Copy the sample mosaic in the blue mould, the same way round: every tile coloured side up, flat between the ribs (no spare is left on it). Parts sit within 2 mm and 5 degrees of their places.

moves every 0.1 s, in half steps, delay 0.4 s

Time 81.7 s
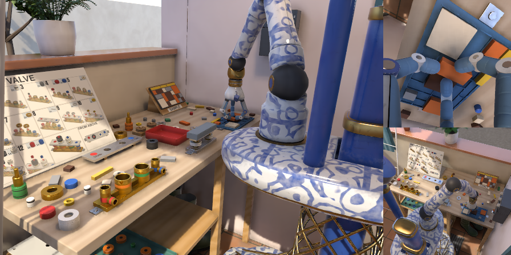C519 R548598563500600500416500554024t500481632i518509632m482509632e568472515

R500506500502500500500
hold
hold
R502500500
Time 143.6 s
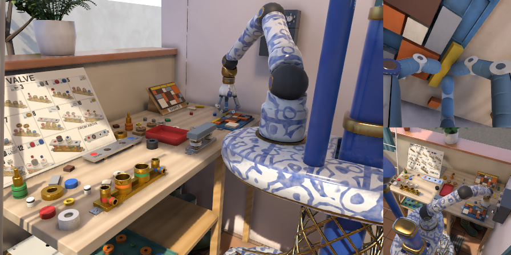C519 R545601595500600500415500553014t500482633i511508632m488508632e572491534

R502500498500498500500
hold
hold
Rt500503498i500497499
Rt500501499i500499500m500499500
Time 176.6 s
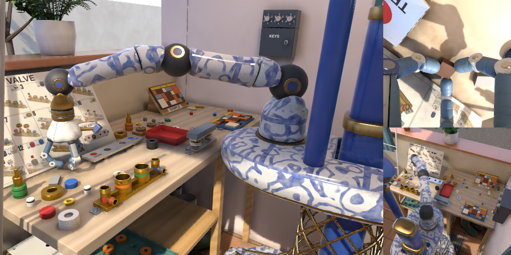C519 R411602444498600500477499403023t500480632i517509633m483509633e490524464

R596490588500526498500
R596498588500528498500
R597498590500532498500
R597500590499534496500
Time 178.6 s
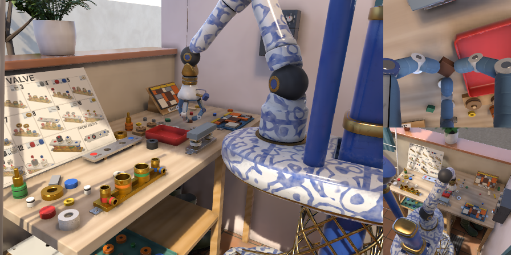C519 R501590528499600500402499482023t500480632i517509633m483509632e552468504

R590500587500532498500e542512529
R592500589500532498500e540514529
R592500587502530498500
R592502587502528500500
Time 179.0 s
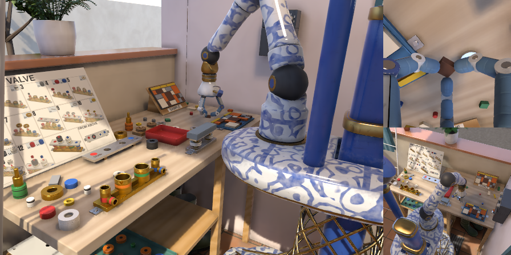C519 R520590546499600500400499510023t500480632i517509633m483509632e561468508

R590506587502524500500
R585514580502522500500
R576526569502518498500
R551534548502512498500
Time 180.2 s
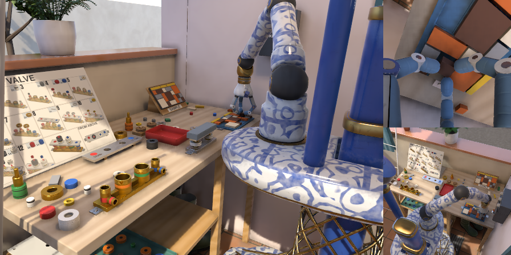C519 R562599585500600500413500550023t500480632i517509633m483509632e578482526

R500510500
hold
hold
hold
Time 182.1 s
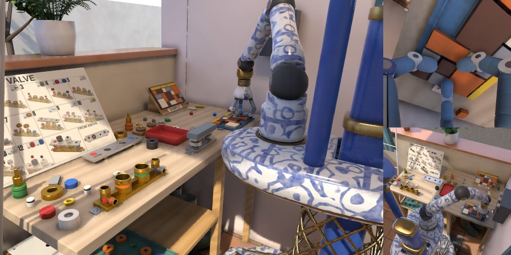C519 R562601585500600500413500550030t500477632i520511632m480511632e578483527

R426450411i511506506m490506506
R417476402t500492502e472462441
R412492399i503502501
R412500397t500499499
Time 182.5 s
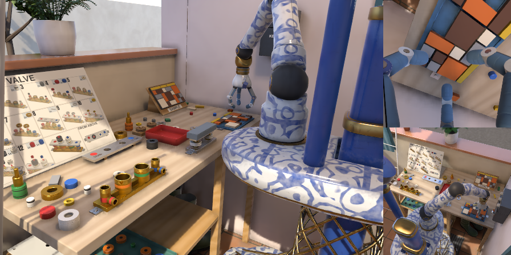C519 R557585579500600501413500550064t500460643i534520642m464520642e576475518

R412500399
R412500401
R412500399
R412502399498502500500
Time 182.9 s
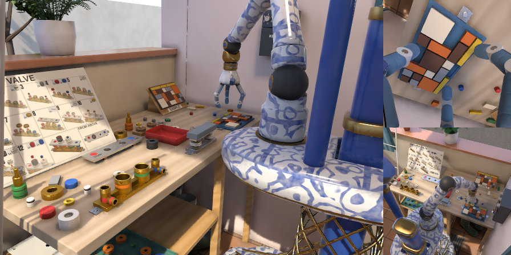C519 R539581559500600501413500550085t500449647i543525646m456525646e570466505

R412502397
R412500399
R412500399
R410500399500500502500
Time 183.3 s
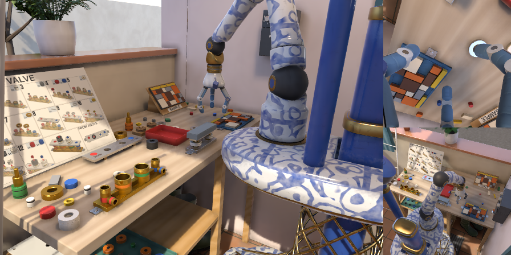C519 R520581537500600501413500550085t500450646i544525647m456525646e563462496

R410500399
R410500401498500502500e455512498
R410502399
R410500399
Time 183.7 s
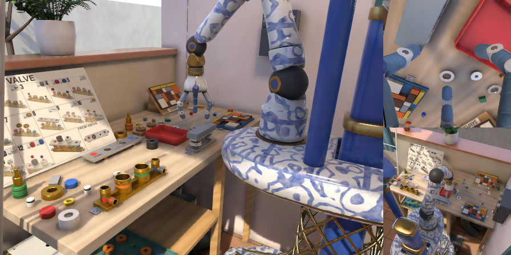C519 R502581516501600500414501551085t500450646i544525647m456525646e555461490

R410500399
R410500399
R410500401
R410500399
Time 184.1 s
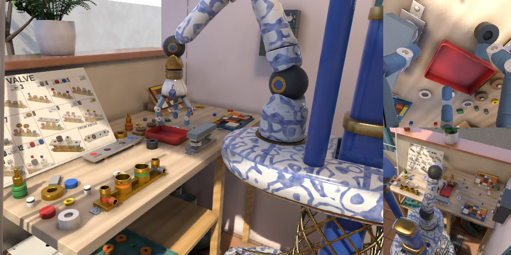C519 R483581495501600500414500551085t500450646i544525647m456525646e545463488

R412500399501502504500
R410500399
R410500399e429552465
R410500399498500502500
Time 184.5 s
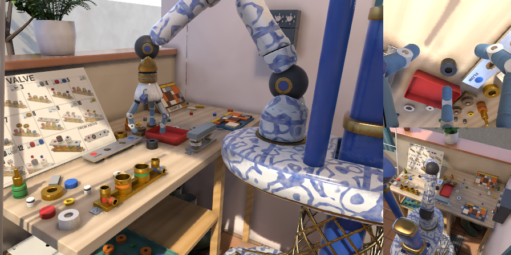C519 R464581473501600500414501551085t500450646i544525647m456525646e531469484

R410500401
R410506401
R411518403
R422540413
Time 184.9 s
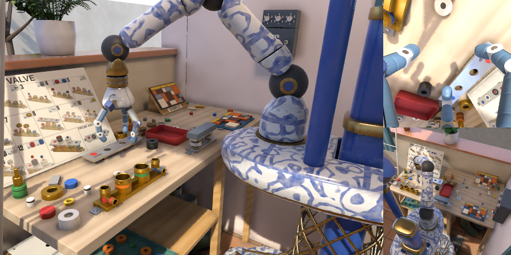C519 R446581451501600501415500552085t500450646i544525647m456525646e516479476

R436558428
R460562459
R482554482
R494532497
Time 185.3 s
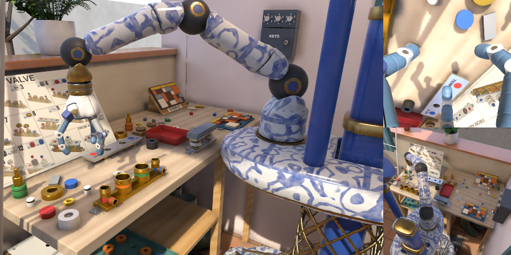C519 R428583431501600500414501552085t500450646i544525647m456525646e501495463

hold
hold
hold
hold
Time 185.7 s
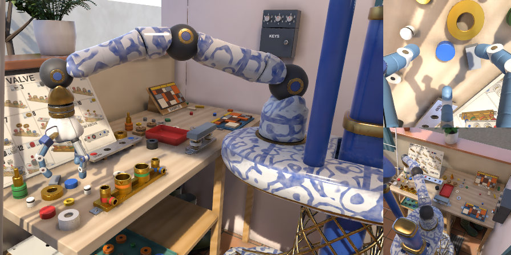C519 R421595423501600500414501552085t500450646i544525647m456525646e494513453

R500512502
R500524502
R498528502
R500524500
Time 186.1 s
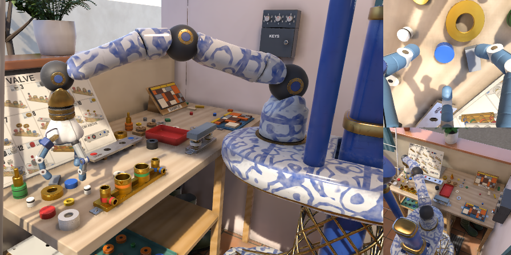C519 R421596423500600500414500552085t500450646i544525647m456525646e494513453

R500516500
R500510500
R501504506
R502500514
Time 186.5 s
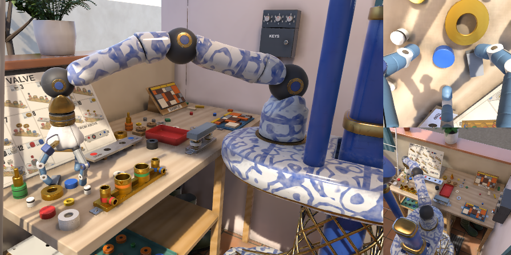C519 R420600423500600500414500552085t500450646i544525647m456525646e493515453

R501498520
R499498524
R499500524
R501500524
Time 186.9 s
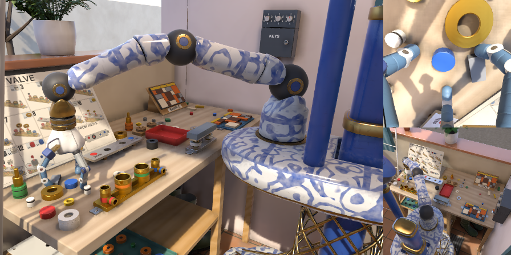C519 R420602424500600500414500552085t500450646i544525647m456525646e493516453

R501498520
R500496516
R501488508
R500480500
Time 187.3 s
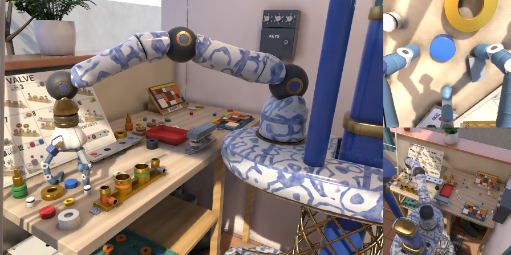C519 R420602429500600500414500552085t500450646i544525647m456525646e493514456

R500484498
hold
R500498500
hold
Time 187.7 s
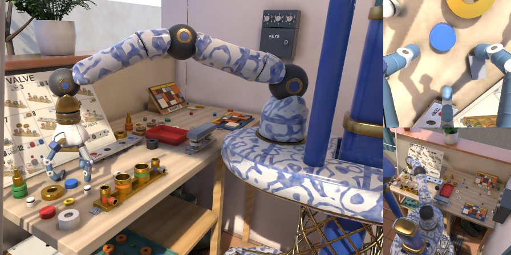C519 R420600431500600500414500552085t500450646i544525647m456525646e493513458

R502498500t500503500i498499500m503499500
R500492500t500509498i493496498m508496498
R500484500500502500500t500512493i490494493m511494493
R496474501500508500500t500512491i490494491m510494491
R490472499500518500500t500512488i489494488m511494488
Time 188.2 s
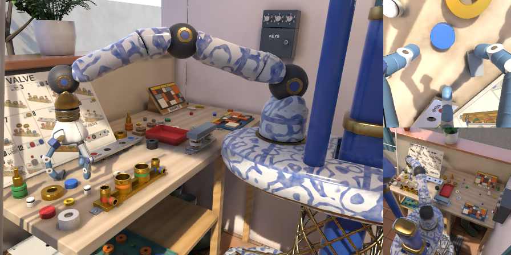C519 R420599431500600500414500552085t500450646i544525647m456525646e493512458

R480478499500534500500t500511492i490494492m510494492
R473488497500546500500i490494495m509494495
R472496500498550502500i497498499m503498499
R476500499497552506500t500502500i496498500m503498500
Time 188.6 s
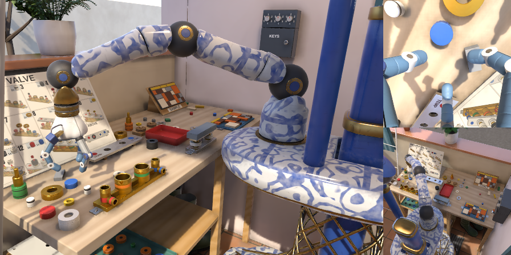C519 R420595431500600500417500555058t500463639i532519639m468519639e494511458

R476506501497552508500t500502500i498499500m502499500
R478510499497550510500t500494503i496498499m504498499
R482520498497544508500t500502500i499499500m501499500
R488524498497536506500
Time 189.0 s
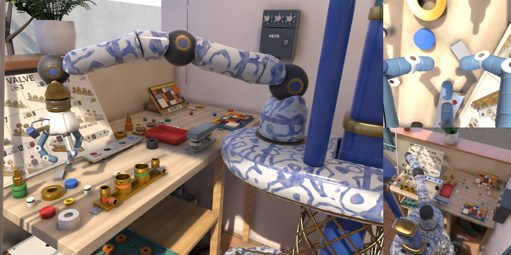C519 R415593431499600499439500579038t500473633i523513633m477513633e492516454

R492524499499522504500i501500500
R496518501
hold
hold
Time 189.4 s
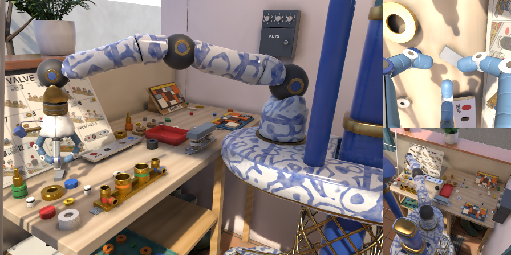C519 R410596430493600498470499595034t500472634i521512633m479512632e492519453

hold
R500514500
R500528500e495518509
R500530500e495518509
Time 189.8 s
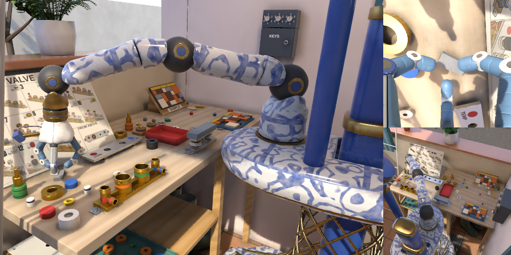C519 R409599430492600499476499597033t500475633i521512633m479512633e492521452

R500522500e498510502
R500514498
hold
hold
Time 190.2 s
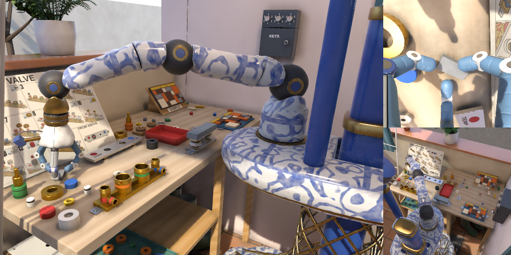C519 R409603430492600499476499597033t500475633i521512633m479512633e491522453

hold
hold
Rt500502500i497499500m503499500
Rt500508500i492496500m505498500
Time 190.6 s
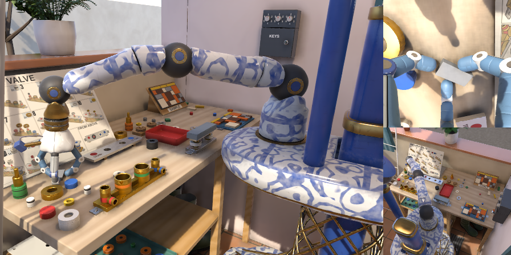C519 R409605430492600499476499597033t500475633i521512633m479512633e491524453

Rt500510500i491495500
Rt500504500i495497500m505497500
Rt500498499i498499498m502499498
Rt500500497i495498495m506497496
Ri494498495
Ri494498497
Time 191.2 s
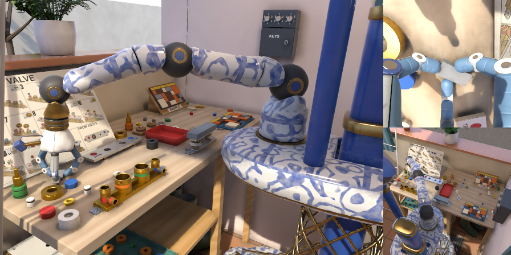C519 R409605430492600499476499597024t500482634i517510634m481511634e491524453

hold
hold
R502482502
R504462503
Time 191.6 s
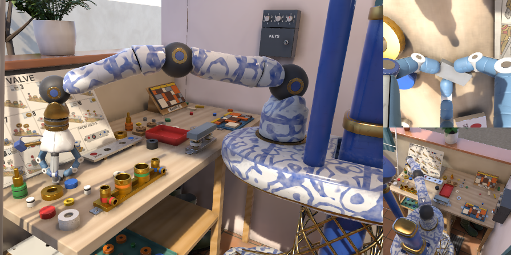C519 R409605430492600499476499597024t500480632i517509633m481510633e491524453

R516446516501494492500
R530440532502488486500
R552450556502480488500t500501500
R574462573501472492500
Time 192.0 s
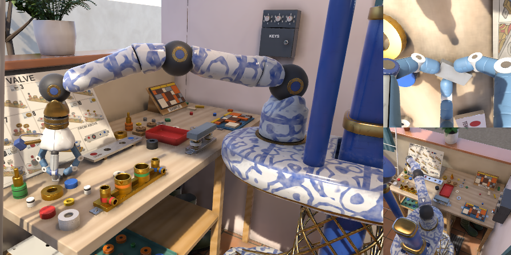C519 R409603430492600499476499597024t500481631i517509633m481510633e491523453

R590478585501466496500
R595490590502460498500
R595496592500456498500
R595498594499454496500e561436577
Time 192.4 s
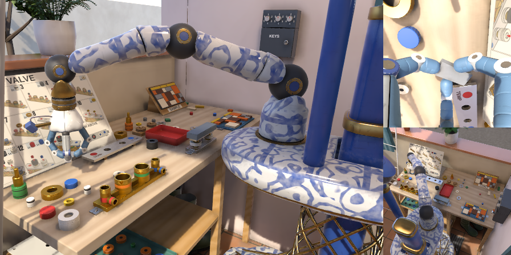C519 R417592439499600500465500594024t500481632i517509633m481510633e493512458

R597500592499452496500
R597500594499448496500
R595500592500446498500
R595500592502444498500
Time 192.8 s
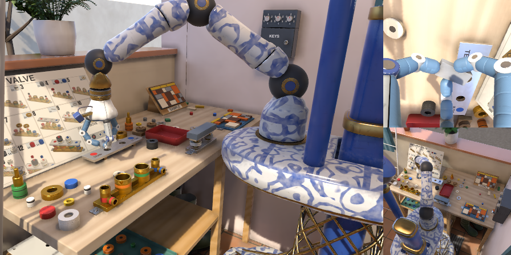C519 R437590457499600500440499580024t500480632i517509633m481510633e505490474

R597500592501442496500
R597500592499442496500e572474555
R595500592500442498500e574480555
R593500593500442498500
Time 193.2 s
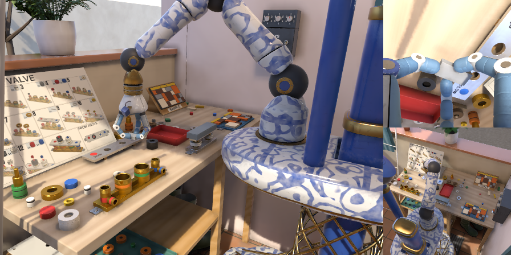C519 R456590477499600500414499552024t500480632i517509633m481510633e519479488

R593500591499442496500
R593500591499442496500i494499497m507499497
R595500590500444498500
R595500590502446498500
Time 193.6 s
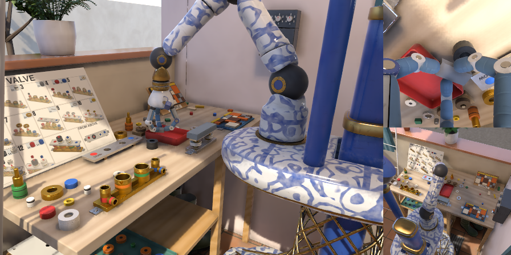C519 R476590496499600500401499512024t500480632i517509633m481510633e535472498

R593500593502446498500
R591500591500448498500e579506530
R593500591500452498500e581510530
R593500591500454498500e578512526
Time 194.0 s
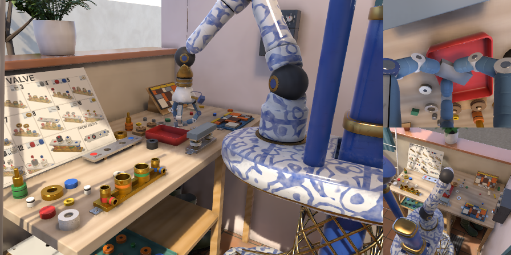C519 R496590516499600499404499471024t500481632i517509633m482510633e551469506

R590502589502458500500e574516523
R591504591502462500500
R584512586502466498500m506498496
R575524577500472498500
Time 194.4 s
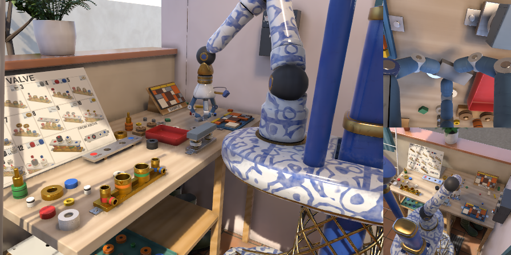C519 R516590535500600499421499438024t500481632i517509633m482510633e567470512

R553534553500482498500
R530538528502490500500
R509526511
hold
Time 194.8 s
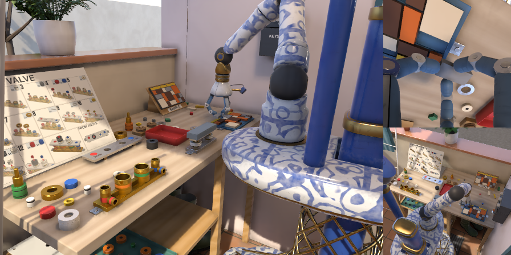C519 R534592554500600500441499419024t500481632i517509633m482510633e583475518

hold
Ri493499496
hold
R498508498
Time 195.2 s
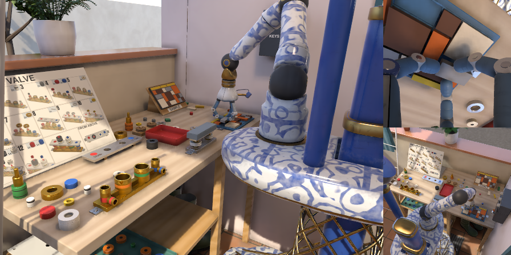C519 R540599560500600500446500416024t500481632i517509633m481510633e587480523

R496514499
R496516499
R498512500
R500506500
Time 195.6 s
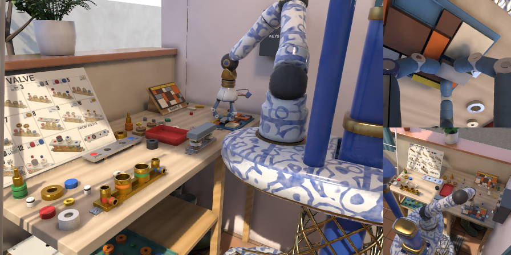C519 R540599560500600500446500416024t500481632i517509633m481510633e587480523

hold
Rm507499497
hold
hold
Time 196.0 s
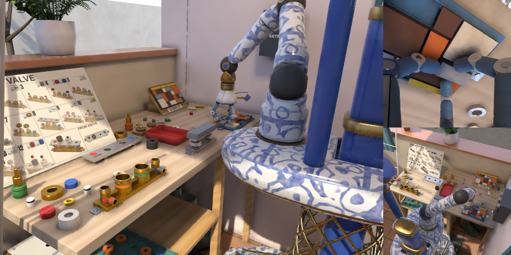C519 R540602560500600500446500416024t500481632i517509633m481510633e586481525

R502500500
R502500500500498500500
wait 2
Rt500500501i496499498m504499498
Rt500500501i499500500m501500500
Rt500499500i501500500m499500500
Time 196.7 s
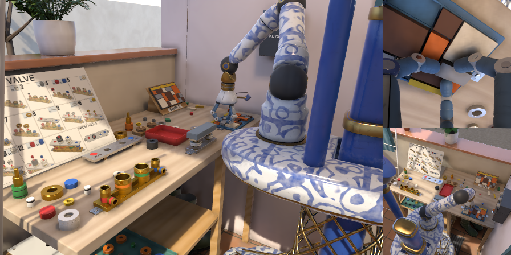C519 R540602559500600500447500415024t500481632i517509633m481510633e586481525

Rt500498499i502501500m498501500
Rt500497499i503502500m497502500
Rt500497500i503502500m497502500
Rt500497500i504502500m496502500
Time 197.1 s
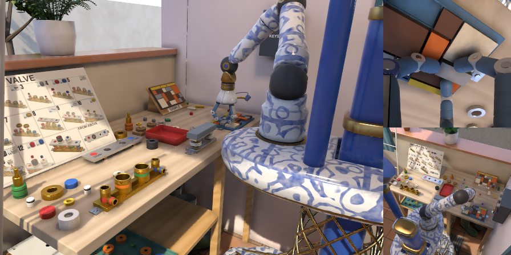C519 R540602559500600500447500415024t500480633i517509633m481510633e586481525

Ri503502500m497502500
Rm497502500
hold
Rm498501501
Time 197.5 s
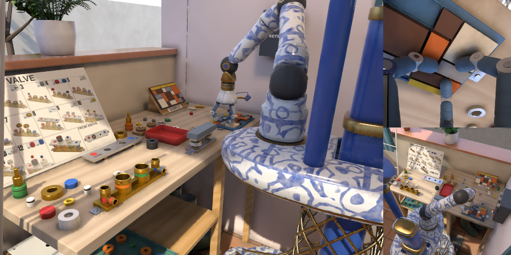C519 R540602559500600500447500415029t500477632i519510632m479511632e586482525

hold
Rm499500501
Rm500500501
Ri499500500
hold
R500500502
hold
Rm500500501
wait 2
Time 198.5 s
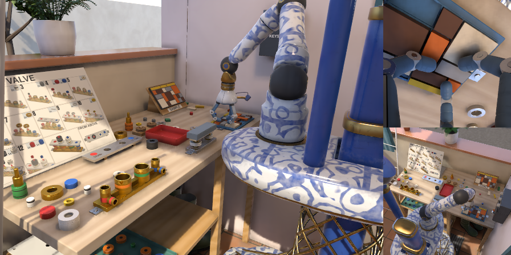C519 R540602559500600500447500415035t500475632i522512632m476513633e586481524

Rt500504501i496498500m505498500
Rt500510501i491495501m510495500
Rt500500501i499500500m502500499
Rt500502498i496498497m504498497
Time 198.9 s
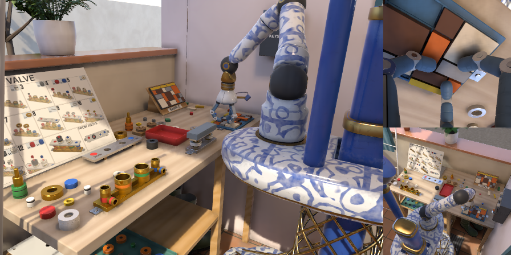C519 R540602560500600500447500415034t500475632i521512632m477513633e586482525

Rt500502498i495498497m504498497
Rm505497498
Ri496498499
Rt500501501i500500502m500500502
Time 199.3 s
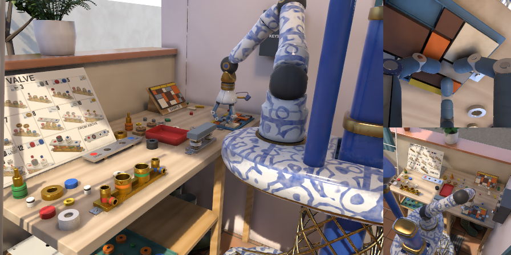C519 R540602560500600500447500415023t500480633i517509633m482510632e586482525

Rt500503502i500500503m501499503
Rt500500501i500500501m500500501
Rt500500501i500500501m500500501
Rt500501499i499499499m501500499
Rt500504498i496498498m504498498
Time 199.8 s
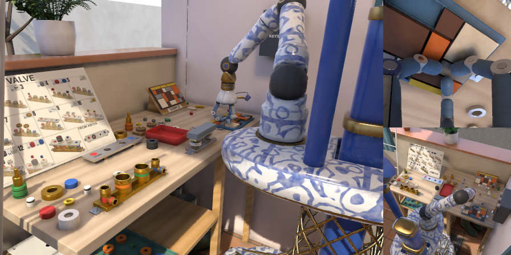C519 R540602560500600500447500415015t500483631i512507630m486508630e586482525

Rt500501500i500499500m501500500
Rt500502499i498498499m502498499
Rt500499501i502501501m499500501
Rm499500501
R496490503t500494501i507504501m494503501
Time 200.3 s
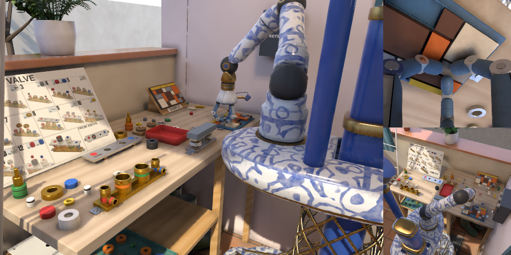C519 R540602560500600500447500415012t500486632i511507632m487508632e586482525

R491470505500502500500t500489501i510506501m491506501
R468458518500518500500
R431462539500544500500t500494500
R396476556500570500500e430524533
R383490564500590500500
